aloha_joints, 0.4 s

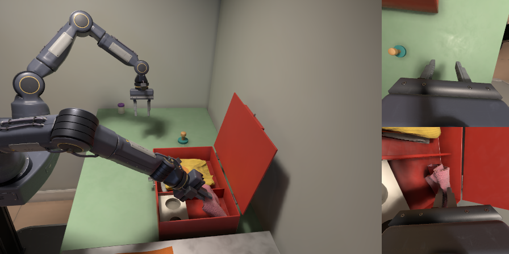R joints 18 65 16 74 -134 17 11, 741 -246 100, 76 0 -65, 65 0 76, 8. L joints 23 40 13 86 -15 55 -94, 518 276 168, 0 -28 -96, -100 0 0, 51. Torso joints 578. Base. Camera 510 -936 815, 18 84 -51, 98 -17 7
[0.397, 0.702, 0.225, 1.499, -0.262, 0.951, -1.642, 0.46, 0.309, 1.133, 0.272, 1.288, -2.333, 0.303, 0.197, 0.07, 0.578, 0.000, 0.000, 0.000]

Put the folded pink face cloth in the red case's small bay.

[0.397, 0.702, 0.225, 1.499, -0.263, 0.951, -1.642, 0.46, 0.289, 1.116, 0.219, 1.336, -2.258, 0.289, 0.169, 0.04, 0.578, 0.000, 0.000, 0.000]
